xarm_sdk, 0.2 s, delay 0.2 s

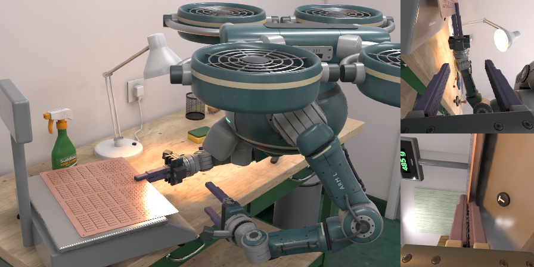R 354 -143 956, 83 55 1, 1 0 -100, 2. L 177 22 985, 35 -94 0, 0 0 100, 60. Camera 322 1207 1648, -9 -92 -38, -100 9 3
right.set_servo_cartesian([354.4, -143.2, 955.9, -89.5, 0.0, -56.5])
right.set_gripper_position(16)
left.set_servo_cartesian([176.8, 22.1, 985.5, 90.1, 0.1, 20.2])
left.set_gripper_position(634)

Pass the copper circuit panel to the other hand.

right.set_servo_cartesian([354.2, -143.3, 955.7, -88.9, 0.4, -56.5])
right.set_gripper_position(144)
left.set_servo_cartesian([176.6, 22.1, 985.5, 90.1, 0.1, 20.2])
